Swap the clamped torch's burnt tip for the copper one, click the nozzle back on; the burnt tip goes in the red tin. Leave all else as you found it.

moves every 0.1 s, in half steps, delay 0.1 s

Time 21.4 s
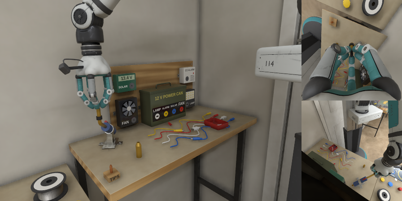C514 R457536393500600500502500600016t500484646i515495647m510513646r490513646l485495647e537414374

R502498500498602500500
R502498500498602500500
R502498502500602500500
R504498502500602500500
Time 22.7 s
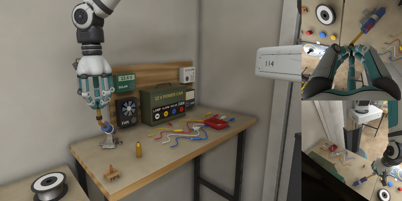C514 R457536393500600500600500495016t500484646i515495647m510513646r490513646l485495647e538414374

Rt500504500i495502500r503496500l505502500
R502498500500496500500t500504500i494502499m497496500r503496500l506502499
R502498500500490500500t500505500i494502500m497496500r503495500l506502499
R502498500500482500500t500505500i492502502m497495500r504495500l505502501
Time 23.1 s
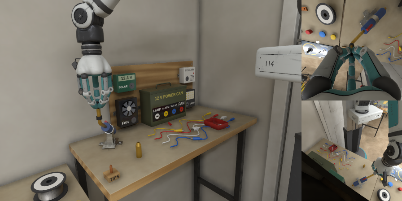C514 R457536393500600500600500498008t500489647i510496648m507510647r493510647l489497648e538414374

R502498500500474500500t500500499i495502501m495494501r503497500l501500499
R502500500500462500500t500504497i491503493m496494496r505494495l508502495
R502500500500436500500t500510494i482506485m491488489r510487489l516505489
R502500500500410500500t500516491i476508478m488482482r514482484l523508484
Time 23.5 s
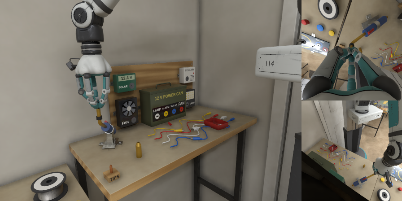C514 R457536393500600500597500523004t500490647i509497651m505508649r494507648l490496648e538414374

R502498500500400502500t500515491i475507479m487482483r514482484l522509484
R502496502500398502500i476507481
R502496502500398500500i476507482
R502496502500398500500m488482485
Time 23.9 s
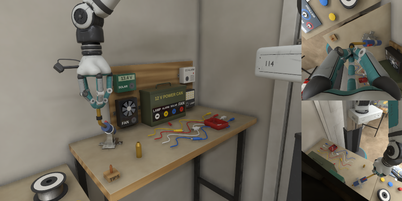C514 R457536393500600500547500588002t500491646i508497648m505508647r494507647l492497647e538414374

R502496502500398500500
R502496502500398500500
R502496502500398502500
R502496502500398502500
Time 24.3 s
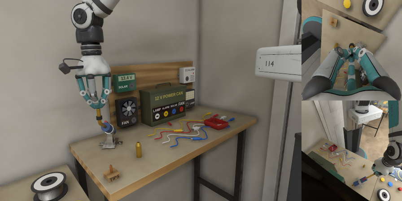C514 R457536393500600500482500598002t500491646i508497648m505507647r494507647l492497647e538414374

R502496502500398500500
R502496502500398500500
R502496502500398500500
R502496502500398500500
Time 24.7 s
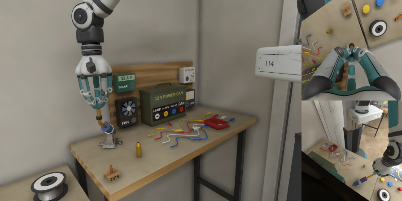C514 R457536393500600500418500558002t500491646i509497648m505508647r494507647l492497647e538414374

R502496500500398500500
R502496500500398502500i475506482r513483486l520510485
R502496502500398502500
R502496502500398500500
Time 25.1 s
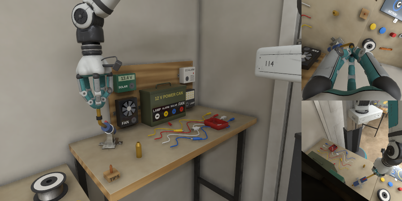C514 R457536393500600500401499484002t500491646i508497648m506508647r494507647l492497647e538414374

R500496500502398500500
R502496500500398500500
R502496500500398500500
R502496500500396500500
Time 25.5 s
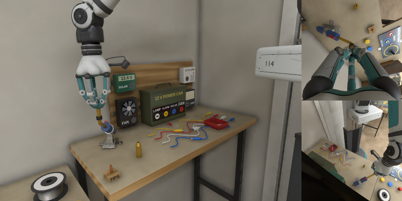C514 R457536393500600500440500420002t500491646i508497648m506508647r494507647l492498647e538414374

R502496500500396502500
R502496500500398502500i475506481r513483485l521508485
R502496500500398500500
R502496500500398500500
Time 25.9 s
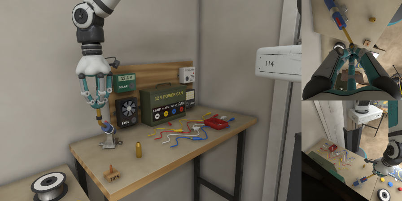C514 R457536393499600500514500401002t500491646i508497648m506508647r494507647l492497647e538414374

R502496500500398500500
R502496500502398500500
R502496500502398500500
R502496500500424500500
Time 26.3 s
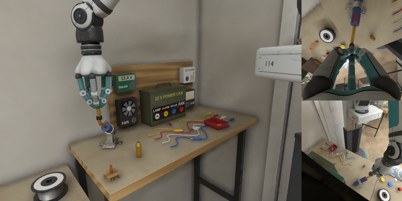C514 R456536393500600500579500439002t500491646i508497648m506508647r494507647l492497647e538414374

R502496502500466500500
hold
hold
Rt500509495i481504488m491486490r510487491l515506490
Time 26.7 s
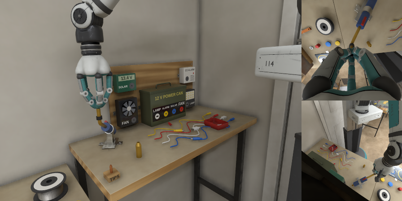C514 R456536393500600500592500460002t500491646i508497648m505508647r494507647l492497647e538414374

R502496500500504500500t500503499i494501497m497496498r503496498l505502498
R502498500500512500500t500499500i501500500m500501500r500501500l499500500
R502498500500520500500
R502498500500530500500t500499499i500500499m500500499r500500499
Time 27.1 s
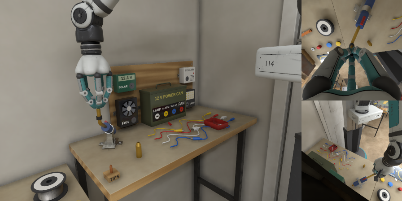C514 R456536393500600500589500454006t500490647i510497648m506509648r494509648l490497648e538414374

R504500500500540500500i500500499m500500499r499500499l500500499
R504498500500564502500t500497499i503499499m502502499r498502499l497499499
R502498502500588502500t500494500i507498499m504504499r496504499l494498499
R502498502498600500500i506498499m503504500
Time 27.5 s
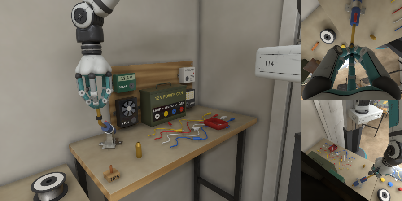C514 R457536393499600500564501423009t500488646i512496647m507510647r492510647l488497647e538414374

R502498500498602500500t500497501i503499500m502502500r498502500l497499500
R502498500500602500500m500501500r500501500
R502498500500602500500i499500500
R502498500500602500500
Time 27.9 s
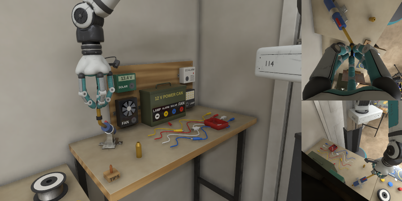C514 R456536393499600500492500400017t500483647i516495647m510513647r490513646l484495646e538414374

R502498500500602500500
R502498500500602500500
R502498500498602500500
R502498500498602500500
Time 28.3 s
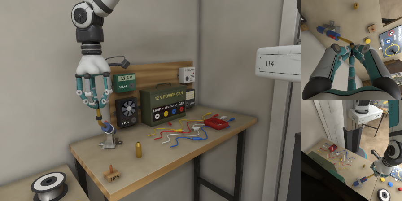C514 R456536393500600500425500434017t500484647i516495647m509513646r490513646l484495646e538414374

R504498502500602500500
R504498500500602500500
R502498500500602500500
R502498500500602500500
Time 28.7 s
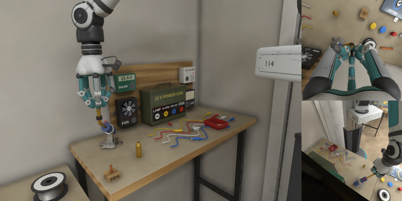C514 R457536393500600500400500505017t500484647i516495647m509513646r490513646l484495646e538414374

R502498500500602500500
R502498500498602500500
R502498500498602500500
R502498502500602500500
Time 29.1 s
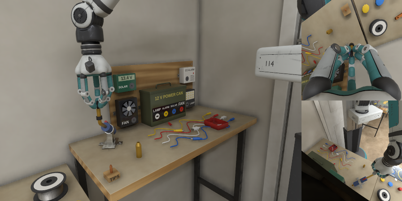C514 R457536393500600500432500574017t500484647i516495647m509513646r490513646l484495646e538414374

R502498502500600500500
R502500500500600500500
R502500500500602500500
R502498500500602500500
